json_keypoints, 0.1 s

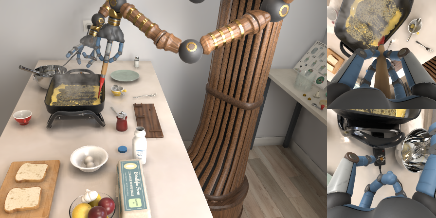R 577 -683 138, 46 10 -88, 20 -98 0, 55, tips 0 -37 179, 141 0 160, 0 38 178, 26 0 113. L 652 -309 302, 17 -11 -98, -61 -79 -2, 20, tips 0 21 178, 21 1 179, 1 -19 178, -19 0 178. Base. Camera 1450 920 844, -62 -61 -49, -73 68 8
{"right": {"points": [522.0, -695.0, 243.7, 569.4, -646.4, 137.8, 584.6, -720.1, 137.5], "thumb": [0.0, -37.2, 178.6], "index": [140.6, -0.3, 160.2], "middle": [0.4, 37.7, 178.5], "ring": [25.8, 0.1, 113.4]}, "left": {"points": [632.2, -296.3, 419.8, 640.1, -325.4, 302.0, 664.7, -293.6, 302.6], "thumb": [0.0, 20.5, 178.2], "index": [20.6, 1.0, 179.0], "middle": [0.5, -19.3, 178.0], "ring": [-19.2, 0.2, 177.6]}, "base": [0.0, 0.0, 0.000]}

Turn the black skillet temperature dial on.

{"right": {"points": [522.0, -694.4, 244.1, 569.3, -645.9, 138.1, 584.5, -719.5, 137.9], "index": [140.1, -0.4, 160.6], "middle": [0.4, 37.9, 178.4], "ring": [25.9, 0.1, 112.9]}, "left": {"points": [632.3, -295.5, 420.4, 644.9, -318.8, 302.7, 660.3, -298.7, 303.1], "thumb": [-2.0, 2.4, 167.9], "index": [-8.4, 0.0, 161.0], "middle": [0.4, 7.6, 160.2], "ring": [8.8, 0.2, 159.7]}}
